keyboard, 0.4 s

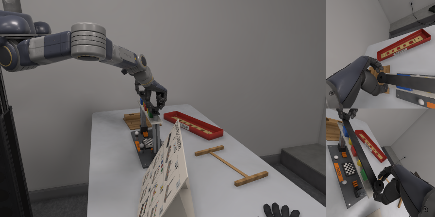R -43 320 1078, 0 100 -1, 66 0 75, 44, tips 15 17 124, 24 77 125, 6 77 125, -10 40 66, -21 39 59. L -126 318 1416, 1 100 0, -67 0 -75, 44, tips 16 -17 124, 24 -77 125, 7 -76 125, -10 -40 66, -21 -39 59. Base. Camera 1340, -1 29 96, 100 2 0

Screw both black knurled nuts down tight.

R> q27 L> q28 x1
